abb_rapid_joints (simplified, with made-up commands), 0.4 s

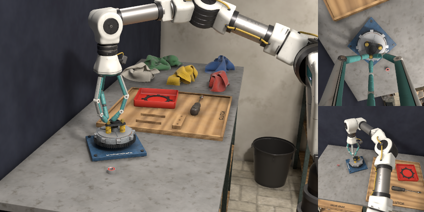R joints 120 7 -120 54 -56 83 88, 676 27 112, 0 0 -100, -65 76 0, 16, tips 0 -14 199, 12 7 199, -13 7 200. Torso joints 258. Base. Camera 274 1241 609, 18 -92 -34, -98 -20 2
MoveAbsJ [119.6,7.2,-120.4,53.6,-55.7,83.4,87.6], v10, fine, tool0;
g_MoveTo 15.5;
Set_thumb [0.0,-13.9,199.3];
Set_index [12.0,7.4,199.2];
Set_middle [-12.6,7.1,199.7];
Set_torso [257.9];
Set_base [0.0,0.0,0.0];

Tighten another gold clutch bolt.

MoveAbsJ [116.9,8.2,-113.9,53.2,-61.8,86.1,30.3], v80, fine, tool0;
g_MoveTo 15.7;
Set_thumb [0.0,-13.5,199.4];
Set_index [12.2,7.4,199.2];
Set_middle [-12.4,6.6,199.7];
